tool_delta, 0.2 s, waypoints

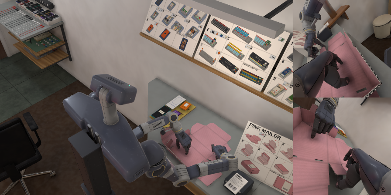R 347 1521 1087, -5 95 30, -19 -30 94, 30, tips 15 16 107, 16 78 107, 6 43 75, -10 40 66, -22 39 60. L 157 1528 1147, 2 100 0, -65 1 76, 32, tips 16 -14 124, 15 -79 125, 6 -43 74, -10 -40 66, -21 -39 59. Base. Camera 1545, -3 68 73, 100 5 0

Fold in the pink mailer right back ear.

R509524486498499503499t500500500i500500501m500500500r500500499l500500500 L505502519499502501507t498503501i501492501m500500500r500500499l500500500 B500500500
